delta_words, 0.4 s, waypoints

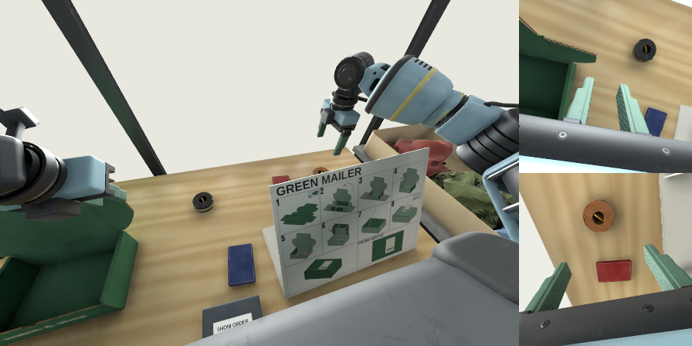R 226 335 467, 0 100 0, 26 0 -97, 92. L -282 263 191, -12 90 42, 96 0 26, 30. Base. Head -15 46. Camera 527, 0 72 70, 100 0 0

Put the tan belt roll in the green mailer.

R left 1 L left 1 tipaway 0 B506470500
